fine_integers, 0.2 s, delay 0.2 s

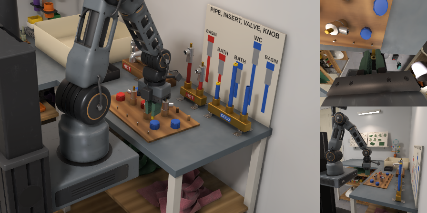R 357 65 861, 0 1 -100, 25 -97 -1, 13. Base. Camera -546 -1057 1667, 56 67 -48, 79 -62 5
35655,6542,86078,-31076,-3886,-81,1319,0,0,0

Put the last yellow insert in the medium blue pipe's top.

44404,1855,91631,-31237,-2612,-22,833,-6,1,3
